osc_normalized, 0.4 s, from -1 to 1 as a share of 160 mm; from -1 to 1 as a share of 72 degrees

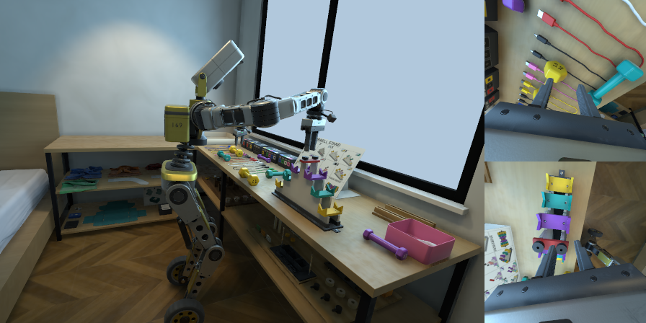R 463 -353 292, 0 0 -100, -87 -49 0, 35. L 408 590 123, 3 28 -96, -88 -44 -15, 46. Base. Camera -77 -1226 471, 27 93 -25, 96 -26 8

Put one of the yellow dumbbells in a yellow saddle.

[-0.004, -0.056, 0.003, -0.004, 0.000, 0.223, 0.37, -0.013, 0.487, -0.148, 0.059, -0.013, -0.192, 0.17, 0.000, 0.000, 0.000]
